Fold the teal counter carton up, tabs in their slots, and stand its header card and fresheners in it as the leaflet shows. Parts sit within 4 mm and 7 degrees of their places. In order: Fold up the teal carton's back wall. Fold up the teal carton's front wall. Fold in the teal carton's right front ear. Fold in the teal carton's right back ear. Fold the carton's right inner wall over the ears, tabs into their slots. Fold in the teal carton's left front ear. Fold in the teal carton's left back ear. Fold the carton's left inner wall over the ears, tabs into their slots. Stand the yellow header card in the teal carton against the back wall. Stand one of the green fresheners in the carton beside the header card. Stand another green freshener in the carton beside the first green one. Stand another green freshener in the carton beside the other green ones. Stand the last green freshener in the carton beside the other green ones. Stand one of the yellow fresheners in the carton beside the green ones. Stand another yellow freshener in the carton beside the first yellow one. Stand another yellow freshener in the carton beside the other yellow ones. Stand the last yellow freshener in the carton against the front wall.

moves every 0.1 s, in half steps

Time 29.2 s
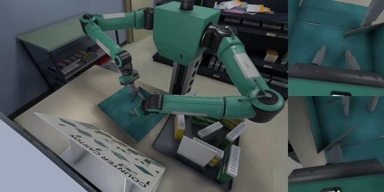C545 R484649406524594476429500430000e413577488 L484651378454575548573501569053e599591333

R549498486
R534498496
R487498507
R447494519
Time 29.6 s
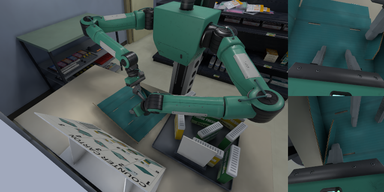C545 R490649404524594476429500430000e415577484 L484651378454574548573500569053e598592333

R436474539
R445450550
R461424529e489456558
R469412498
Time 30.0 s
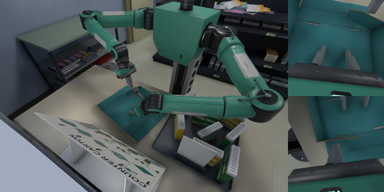C545 R478639411524594475428500430000e411571499 L484651378454575548573501569053e599592333

R449438463
R423476439
R413500432
R410502429e506508467
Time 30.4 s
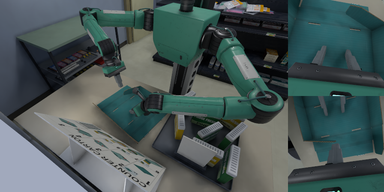C545 R463631400524594476429500430000e411570497 L484651378454575548573500569053e599593333

R412502428
R412502428
R414508427
R417516425
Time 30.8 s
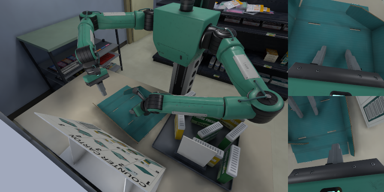C545 R443632384525594476429501430000e414573488 L484651378454575548573501569053e599593333

R430536423
R446556429
R476570470
R505570513e499530501
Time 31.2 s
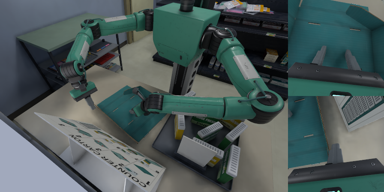C545 R431643370525594476429501430000e418580477 L484651378454574548573500569053e599593333

R527546542e487512532
R541514550
R555500541
R564500522
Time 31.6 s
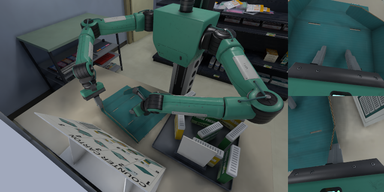C545 R440649379524594475428500430000e415581484 L484651378454575548573501569053e599593332

R568502498
R564500478
R550500459
R532500448
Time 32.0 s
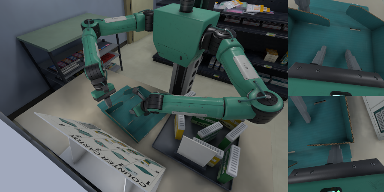C545 R453649375524594475429500430000e417581477 L484651378454575548573501569053e599593332

R516498451
R505498463
R501500482
R500500494
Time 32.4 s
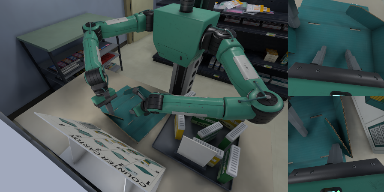C545 R455649367524594476429500430000e421581470 L484651378454575548573500569053e599593332

hold
hold
R494498533
R486496564
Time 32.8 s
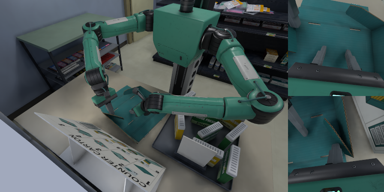C545 R455649369524594476429500430000e420581472 L484651378454574548573500569053e599593332

R465478569
R452454557
R463424539501494501500
R481408529502482507500
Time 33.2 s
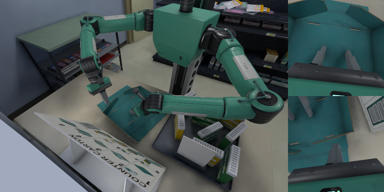C545 R447639382524594476430499429000e414577485 L484651378454575548573500569053e599593332

R487436543503454517500
R486474564504428525500e495476523
R482494574504418528500e492482531
R482500577504416528500e492484534
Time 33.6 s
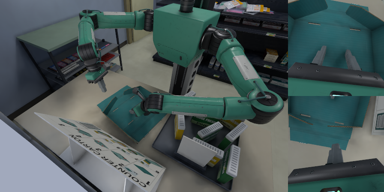C545 R443630394516598487471492405000e413570492 L484651378454575548573500569053e599593332

R487510575505416527500
R489518572505416524500
R495530569505412518500
R499540565506416514500
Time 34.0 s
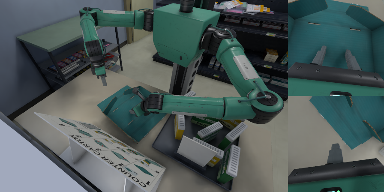C545 R441634410505600496537494407000e411570501 L484651378454575548573501569053e599593332

R500536552506432511500
R501526537504450507500e498506514
R501514520503474503500e499500507
hold
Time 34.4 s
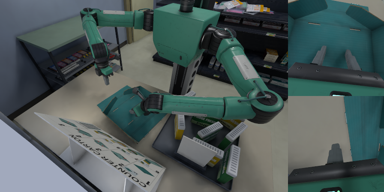C545 R441640419500600500570500428000e410572505 L484651378454575548573501569053e599593333

R501500501
hold
hold
hold
R497514492500496500540 L502514507
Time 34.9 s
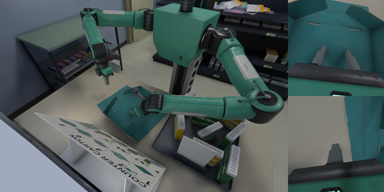C545 R441641418500600500570500429000e410572505 L484651378454575548573500569053e599593333

R497530483500492500540 L500512506
R500544486500494500540
R504550493500498500521
R506544497
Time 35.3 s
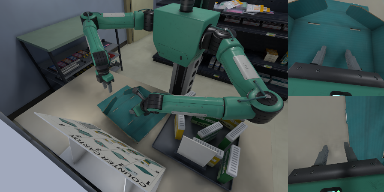C545 R441651416500600500572500431044e410576501 L484651378455575548573500568053e599593333

R504532498
R504520498
R504510498
R508506494
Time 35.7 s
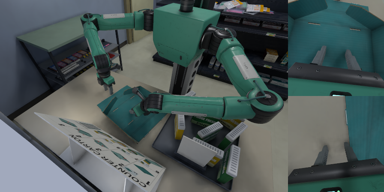C545 R442654415500600500572500431043e410578500 L484651378455575548573500568053e598593332

R512506490
R511502491499500499500
R507496496497500497500
R507490496494500495500
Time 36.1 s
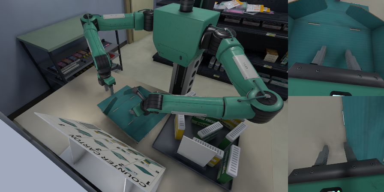C545 R443653414501600500573499431042e411579499 L484651378455575548573500568054e598593332

R510484493491500492500
R511476491491500492500
R514470488491500492500
R519470485491500492500e500488503
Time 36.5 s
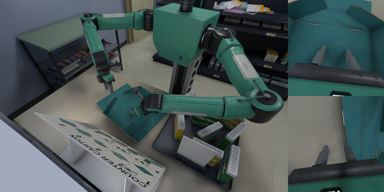C545 R444649413506600495572492431041e410578502 L484651378455575548573500568054e599593332

R522472482491500492500e500490500
R523474481493500493500
R523478481494498495500
R522484482
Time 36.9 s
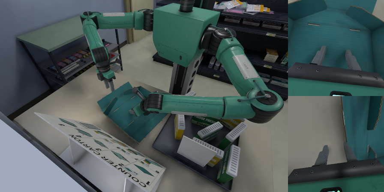C545 R447643410509599491572487432042e410576501 L484651378455575548573500568054e599593332

R519488485
R514494491
hold
hold
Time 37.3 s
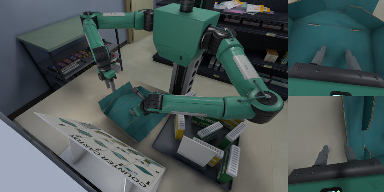C545 R449642409510599491572487432043e411575500 L484651378455575548573500568054e599593332

hold
R492502512501500501500
R478504523506500505500
R471512531507500507500
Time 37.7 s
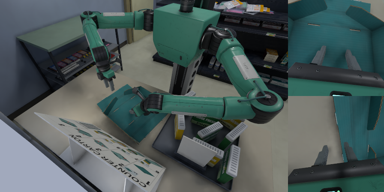C545 R446643412507600493572490432044e410575501 L484651378455575548573500568054e599593332

R468520531509500508500
R475530523510500510500
R488538513509500511500
R497538503
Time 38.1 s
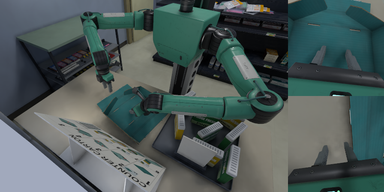C545 R441650416500600500573500431044e410576502 L484651378455575548573500568054e599593332

R504532498
R510516493499500499500
R515502487497500497500
R515490487494500492500
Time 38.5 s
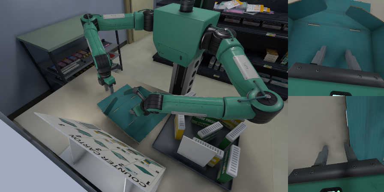C545 R444653414502600498573498431044e410579500 L484651378455575548573500568054e599593332

R512478490490500488500e498496514
R512468490485500486500
R515464487484500485500
R519462482485500483500
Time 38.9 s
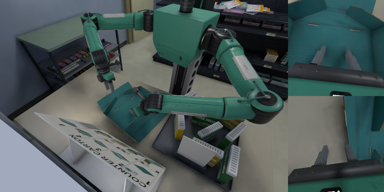C545 R447646411513598488571482432044e410578504 L484651378455575548573500568054e599593332

R522462480487500488500
R525464477491500492500
R529464475494500495500
R530468474499500499500
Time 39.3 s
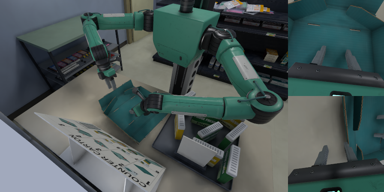C545 R452639405518597483570475434043e410578503 L484651378455575548573500568054e599593332

R532472472501500501500
R533480471503500503500
R534486469503500503500
R534494469503500503500e513488452
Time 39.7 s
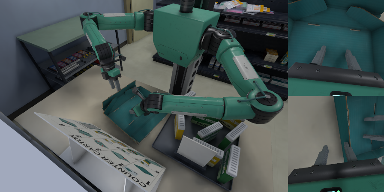C545 R459634399516597485571478433044e412575493 L484651378455575548573500568054e598593332

R534502469e515492449
R530510471
R526516475499500499500
R523524478497502497500
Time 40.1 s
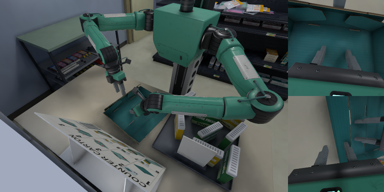C545 R466635392517597484571477433044e415574484 L484651378455575548573500568054e598593332

R519530482
R511536488500500500500
R505538494
R500536500
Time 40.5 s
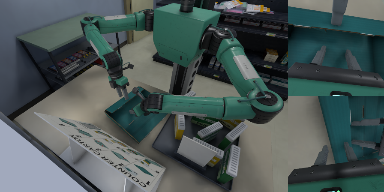C545 R469641389518597483570475434045e416577481 L484651378455575548573500568054e598593332

R496532504504500504500
R493516507
R493500507
R495492506500500500500
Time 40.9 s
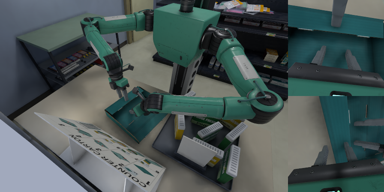C545 R469642390517597484571477433044e416578480 L484651378455575548573500568054e598593332

R496492504499500499500
R496496504
hold
hold
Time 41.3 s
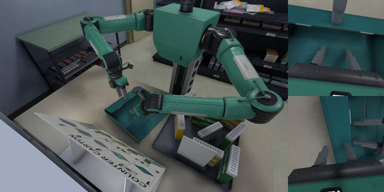C545 R468641390518597483571475434044e416578481 L484651378455575548573500568054e598593332

hold
R499508501503502503494 L502512504
R499514501507502507500
R499524501510500512500
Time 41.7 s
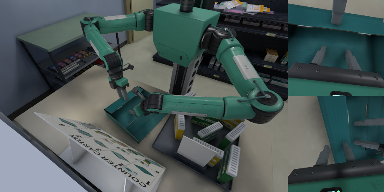C545 R468642390515598486571480432038e416577480 L484651378455575548573500568054e599593332

R499530501515500517500 L503512503
R499532501517500516500
R499542501519500518500
R499548501518502519500
